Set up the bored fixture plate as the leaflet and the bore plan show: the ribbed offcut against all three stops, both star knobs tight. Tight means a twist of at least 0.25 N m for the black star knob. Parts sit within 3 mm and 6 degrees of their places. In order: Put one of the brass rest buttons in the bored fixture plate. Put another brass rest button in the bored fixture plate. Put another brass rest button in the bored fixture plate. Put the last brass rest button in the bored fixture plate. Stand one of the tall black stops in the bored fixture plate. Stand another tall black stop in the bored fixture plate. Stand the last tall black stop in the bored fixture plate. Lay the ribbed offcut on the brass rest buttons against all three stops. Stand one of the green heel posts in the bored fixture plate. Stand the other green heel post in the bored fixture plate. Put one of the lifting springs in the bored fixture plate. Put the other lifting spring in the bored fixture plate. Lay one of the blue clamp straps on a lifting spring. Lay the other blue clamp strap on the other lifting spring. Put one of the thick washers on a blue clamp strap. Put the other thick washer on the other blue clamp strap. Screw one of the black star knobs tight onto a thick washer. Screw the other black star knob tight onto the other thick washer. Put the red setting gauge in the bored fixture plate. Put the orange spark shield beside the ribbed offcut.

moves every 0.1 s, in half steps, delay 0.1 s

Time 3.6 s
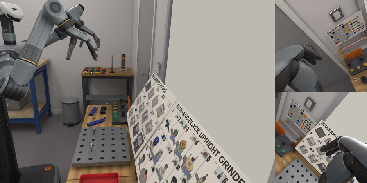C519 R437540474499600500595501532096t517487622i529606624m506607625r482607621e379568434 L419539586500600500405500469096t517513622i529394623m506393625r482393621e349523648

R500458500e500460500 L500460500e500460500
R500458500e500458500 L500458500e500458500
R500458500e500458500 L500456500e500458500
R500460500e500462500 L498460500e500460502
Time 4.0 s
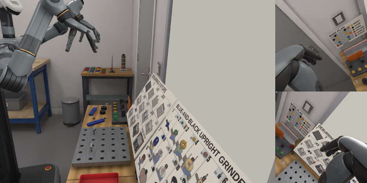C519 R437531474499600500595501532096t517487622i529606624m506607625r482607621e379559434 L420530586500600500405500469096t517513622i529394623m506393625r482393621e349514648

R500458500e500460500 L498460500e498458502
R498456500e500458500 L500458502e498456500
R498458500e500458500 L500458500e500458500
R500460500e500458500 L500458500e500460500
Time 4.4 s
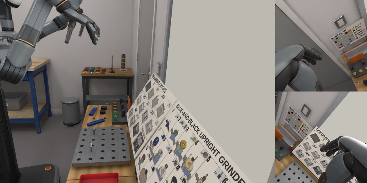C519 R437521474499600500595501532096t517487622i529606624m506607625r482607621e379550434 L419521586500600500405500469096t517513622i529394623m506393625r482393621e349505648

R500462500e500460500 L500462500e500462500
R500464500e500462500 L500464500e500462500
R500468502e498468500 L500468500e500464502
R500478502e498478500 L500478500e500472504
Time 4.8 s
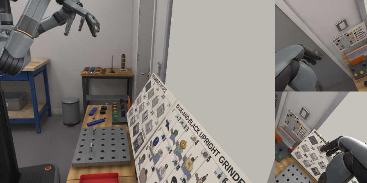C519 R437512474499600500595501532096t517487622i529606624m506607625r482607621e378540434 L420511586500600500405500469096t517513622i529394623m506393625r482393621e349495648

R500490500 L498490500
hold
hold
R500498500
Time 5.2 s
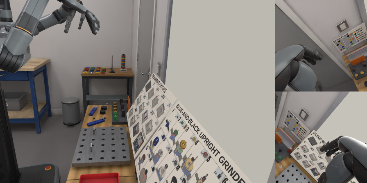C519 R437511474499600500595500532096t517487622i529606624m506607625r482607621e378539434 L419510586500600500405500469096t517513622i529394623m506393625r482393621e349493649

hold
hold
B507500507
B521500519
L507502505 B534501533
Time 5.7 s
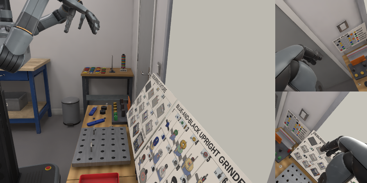C519 R437511475500600500595500532096t517487622i529606624m506607625r482607621e380539435 L419510587500600500405500469096t517513622i529394623m506393625r482393621e349493649

R517506512 B539501539
B536501535
B523501522
hold
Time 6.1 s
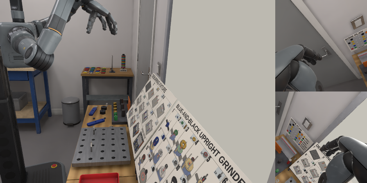C519 R462512498498600500590502543096t517487622i529606623m506607625r482607621e407539451 L432512608499600499409499458096t517513622i529394623m506393625r482393621e351493660

R470490480
hold
L474490480
hold
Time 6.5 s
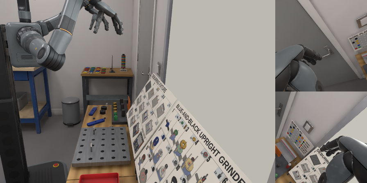C519 R461511498499600500590501543096t517487622i529606623m506607625r482607621e407540451 L430511607499600499409499458096t517513622i529394623m506393625r482393621e351493661

hold
hold
hold
hold
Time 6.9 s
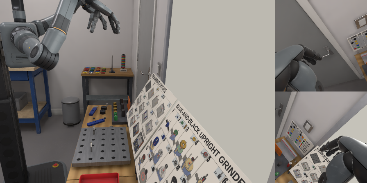C519 R462512498499600500590501543096t517487622i529606623m506607625r482607621e407539451 L431511608499600499409499458096t517513622i529394623m506393625r482393621e352493660

hold
R486494494 L486494494 E493502
R500500502 E474509
E452516
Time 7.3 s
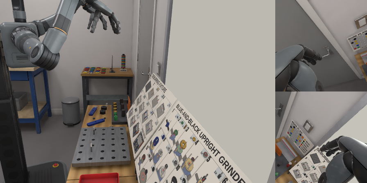C519 R459511497500600500590500543096t517487622i529606623m506607625r482607621e407539450 L428510606500600500409500458096t517513622i529394623m506393625r482393621e352493660

E443520
E455516
hold
L493496495
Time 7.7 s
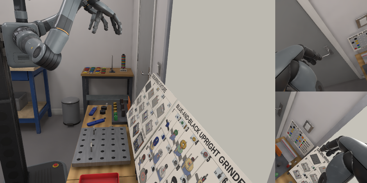C519 R461512498499600500590501543096t517487622i529606623m506607625r482607621e407539451 L431511607499600499409499458096t517513622i529394623m506393625r482393621e352493660

hold
hold
hold
hold
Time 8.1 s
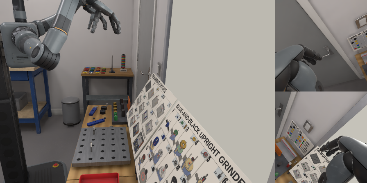C519 R460511497499600500590500543096t517487622i529606623m506607625r482607621e407539451 L430510607500600500409500458096t517513622i529394623m506393625r482393621e352493660

hold
hold
Rr501485501
Rr504457493
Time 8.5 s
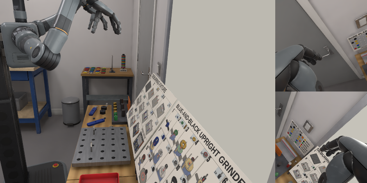C519 R460511497499600500590501543096t517487622i529606623m506607625r482607621e407539451 L430510607500600500409500458096t517513622i529394623m506393625r482393621e352493660

Rr505438466
Rr503451449
Rr501477457
hold
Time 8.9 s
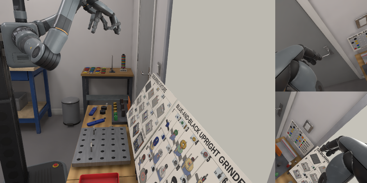C519 R461511498499600500590501543096t517487622i529606623m506607625r487544591e407539451 L430511607500600500409500458096t517513622i529394623m506393625r482393621e352493660

Rr500499493
Rt500501501i500499501m500498500r500500496
R501512512t500507502i499493501m500493500e489500490
R502530526t500511502i499489501m500488500e482500484
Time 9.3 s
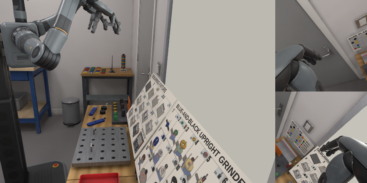C519 R460511498499600500590501543096t517487622i529606624m506607625r487540568e407539451 L430511607500600500409500458096t517513622i529394623m506393625r482393621e352493660

R505560538t500510501i499486500m500488500e461502468
R507588546500502500500t500511500i499488500m500488500e452506464
R507608552t500510500i499488500m500488500e459522475
R507618554t500511500i499487500m500488500
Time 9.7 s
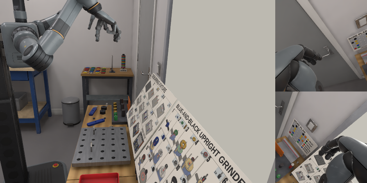C519 R462524505499600500591501542075t517500624i528590624m506593625r487540567e400539445 L430511607500600500409500458096t517513622i529394623m506393625r482393621e352493660

R508620556500502498500t500512500i499488500m500488500
R508620558t500511500i499490500m500488500e484542504
R508620558502502500500t500510500i500495500m500495500e490544511
R508620556502502500500t500508500i500497500m500495500
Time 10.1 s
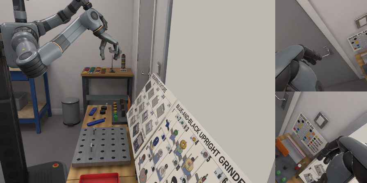C519 R464549517499600499591501541047t517513624i526576625m506578625r487540567e395547444 L430510607500600500409500458096t517513622i529394623m506393625r482393621e352493660

R507620554t500505499i500496499m500496499r500500499
R507620554500502498500t500499500i500499500m500499500r500500499
R508620556t500502500i500499500m500499500
R508620556t501512498i500495500m500495499r500500498
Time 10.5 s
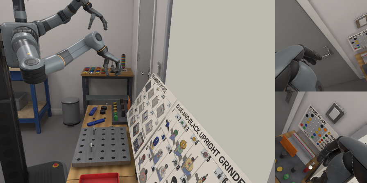C519 R465575529499600500592501540035t517520623i526571624m506572624r487540566e395554447 L430510607500600500409500458096t517513622i529394623m506393625r482393621e352493660

R508620556501502498500t500501500i500500501m500499500r500500501
R508620556i500502500m500501500r500500501
R509616551t499494501
R507608546500502500500
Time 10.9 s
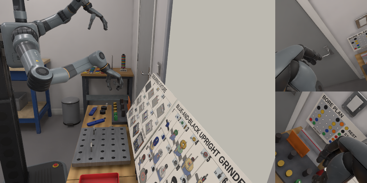C519 R467601541499600500592501538031t517523623i526571625m506571624r487540566e396565455 L430511607500600500409500458096t517513622i529394623m506393625r482393621e352493660

R505588536
R503566522
R502538510
hold
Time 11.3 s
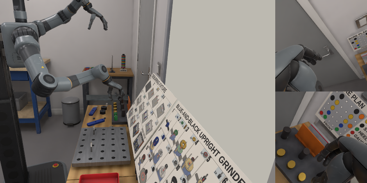C519 R468620549499600500593501538035t517521624i526573624m506573624r487540567e396574463 L430511607500600500409500458096t517513622i529394623m506393625r482393621e352493660

hold
hold
hold
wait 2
R502498500
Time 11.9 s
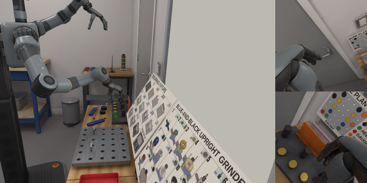C519 R468622550499600500593500538035t517521624i526573624m506573624r487540567e395575464 L430511607500600500409500458096t517513622i529394623m506393625r482393621e352493660

hold
R502500500
hold
hold
hold
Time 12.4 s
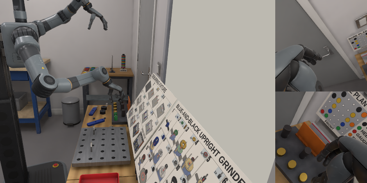C519 R469622549499600500593500538035t517521624i526573624m506573624r487540567e396574464 L430511607500600500409500458096t517513622i529394623m506393625r482393621e352493660

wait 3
R497520503t500503500i500498500m500498500
R495540505500500498500t500505499i500499500m500499500
R493552506t501511498i500496499m500496499r500500498
R493552506t500501500i500501500m500500501r500501500
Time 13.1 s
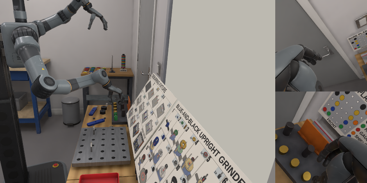C519 R468627550500600500593500538031t517524623i526571624m506571624r487540567e395576465 L430511607500600500409500458096t517513622i529394623m506393625r482393621e352493660

R495552503t500505500i500498500m500497500r500500499
R496548501t499495501i500500501m500500501r500500501
R498542500
R498534500
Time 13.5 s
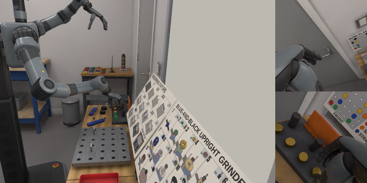C519 R467638551500600500593500537027t517527623i526570625m506569625r487540566e392580468 L430511607500600500409500458096t517513622i529394623m506393625r482393621e352493660

R498518500t500498500e500500500
R500506500
hold
hold
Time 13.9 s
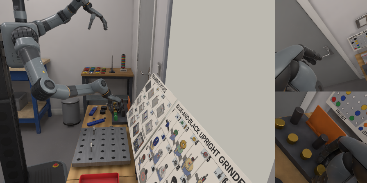C519 R468641551500600500593500537030t516524623i526570625m506570625r487540567e392580468 L430511607500600500409500458096t517513622i529394623m506393625r482393621e352493660

Rt500503500i500497500m500497500
Rt500508500i499491500m500491500
Rt500502500i500498500m500499500
Rt501507499i500496499m500496499r500500499
Rt501512497i500495498m500495497r500500497
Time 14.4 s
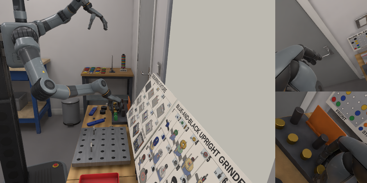C519 R468641551500600500593500537021t517528623i525565625m506566625r487540566e392580468 L430511607500600500409500458096t517513622i529394623m506393625r482393621e352493660

Rt501513496i499493498m500492497
Rt501511497r500500497
Rr500500497
hold
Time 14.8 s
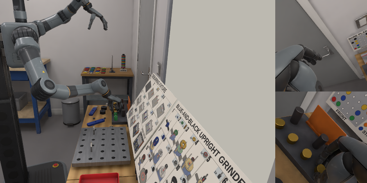C519 R467641551500600500593500537016t517531623i525563624m506564624r487540563e392580468 L430511607500600500409500458096t517513622i529394623m506393625r482393621e352493660

Rr500500497
Rr500500497
R500496500
R500484500r500501498
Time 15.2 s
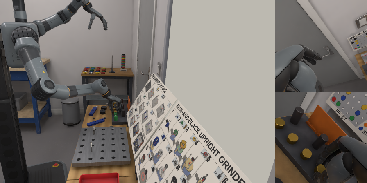C519 R467641551500600500593500537016t517531623i525563624m506564624r487540559e392580468 L430511607500600500409500458096t517513622i529394623m506393625r482393621e352493660

R500470500
R500464500
R500460498t501511497r500501498
R500452492500502500500t501513496i500494498m500492497
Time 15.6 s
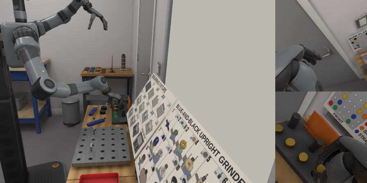C519 R468635551500600500593500537016t517531623i525563624m506564624r487541558e393579467 L430511607500600500409500458096t517513622i529394623m506393625r482393621e352493660

R502446481500506500500t501515495i499493498r500501499
R506452447500516500500m500491497
R508468414500526500500
R510486390500534500500e462478447
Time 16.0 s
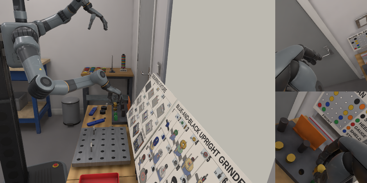C519 R468625540501600500596499526015t517532623i525563624m506564624r486543557e390575459 L430511607500600499409499458096t517513622i529394623m506393625r482393621e352493660

R510498380500538498500e459478450
R509504378500538498500
R511506378500538498500
R512504380498538499500
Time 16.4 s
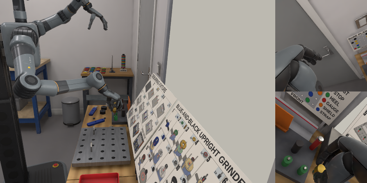C519 R470625517501600501600499502015t517532623i525563624m506564625r486543557e382571452 L430511607500600500409500458096t517513622i529394623m506393625r482393621e352493660

R511504378498538499500
R511504378498538499500e467482475
R511504378498538500500e472484480
R511504378500538500500e476490485
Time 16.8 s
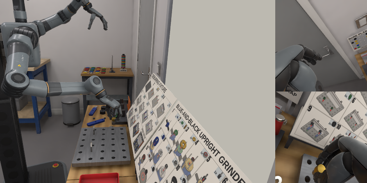C519 R473626487502600499595498470015t517532623i525563624m506564625r486543557e372567445 L430510607500600500409500458096t517513622i529394623m506393625r482393621e352493660

R509504378500538498500e479494489
R510504380498538499500e484494492
R510504380498538499500e491496496
R512506388498536499500e498498499
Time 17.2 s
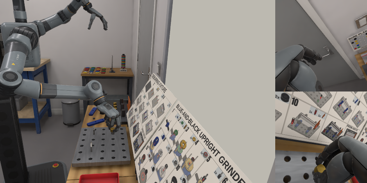C519 R475627464502600499585498447015t517532623i525563624m506564625r486543557e369566443 L430510607500600500409500458096t517513622i529394623m506393625r482393621e352493660

R509508401498532499500
R507516426498524499500
R504522456498514499500
R502516481498506500500
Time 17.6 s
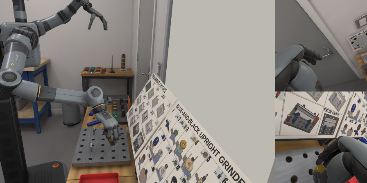C519 R476631444502600498571497430015t517532623i525563624m506564625r486543557e369567444 L430511607500600500409500458096t517513622i529394623m506393625r482393621e352493660

hold
hold
hold
hold
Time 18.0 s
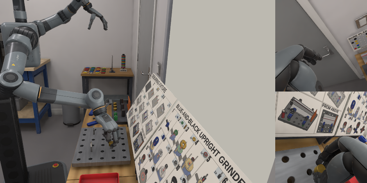C519 R476632444502600497571497429015t517532623i525563624m506564625r486543557e370567444 L430511607500600500409500458096t517513622i529394623m506393625r482393621e352493660

hold
R502502501
R505504503
R505506503
R507506504
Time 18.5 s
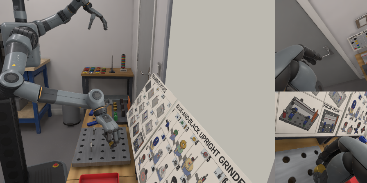C519 R477633444502600497571497429015t517532623i525563624m506564625r486543557e370568444 L430511607500600500409500458096t517513622i529394623m506393625r482393621e352493660

R507506504
R505506503
R503508503
R502508501
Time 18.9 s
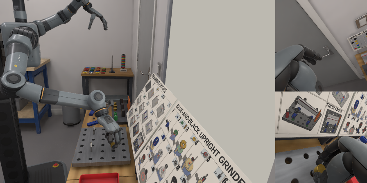C519 R478634445502600497571497429015t517532623i525563624m506564625r486543557e372569445 L430511607500600500409500458096t517513622i529394623m506393625r482393621e352493660

R500510500
R500510500
R500510500
R498510500
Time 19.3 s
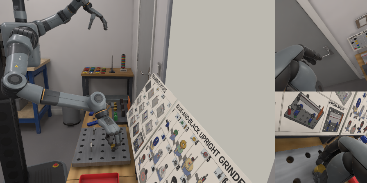C519 R479636445502600497571497429015t517532623i525562624m506564625r486543557e372570446 L430510607500600500409500458096t517513622i529394623m506393625r482393621e352493660

R498510500
R500510500
R500510500
R499510502
